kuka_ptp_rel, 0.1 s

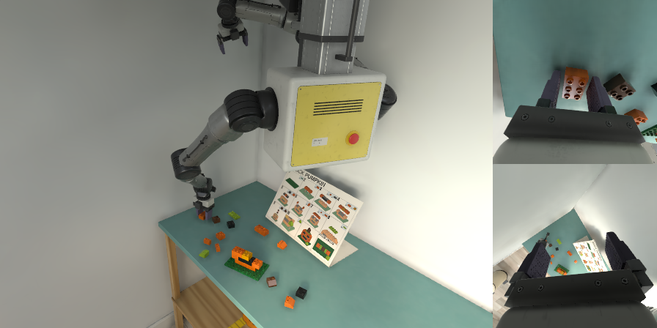R joints 125 -12 -94 55 93 -104 60, 548 118 806, 45 -27 -85, -2 -95 30, 94. L joints 40 29 -85 52 64 -49 -20, 479 289 17, 0 1 -100, -78 -62 0, 46. Torso joints 597. Base. Camera -818 513 947, 85 -29 -44, -31 -95 2

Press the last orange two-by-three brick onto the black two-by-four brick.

L: PTP_REL {A1 -0.05, A2 0.06, A3 0.05, A4 0.03, A5 0.14, A6 0.04, A7 -0.15}
L: GRIP(5.6)
